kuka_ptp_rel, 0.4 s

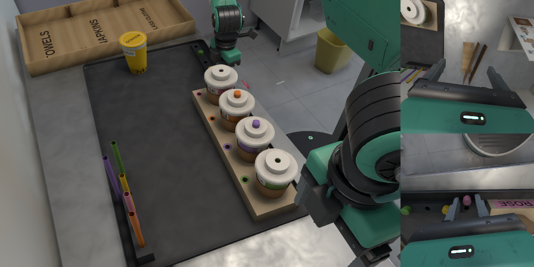R joints 70 57 -102 131 -118 76 -111, 384 -229 780, 1 0 -100, -15 99 0, 36. L joints 102 69 -85 98 97 -106 30, 548 452 1097, 0 0 -100, 1 100 0, 99. Torso joints 609. Camera 764 569 1516, -22 -61 -76, -94 35 -1

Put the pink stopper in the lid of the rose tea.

R: PTP_REL {A1 0.10, A2 -0.13, A3 0.07, A4 -0.09, A5 0.21, A6 0.14, A7 -0.04}
R: GRIP(15.8)
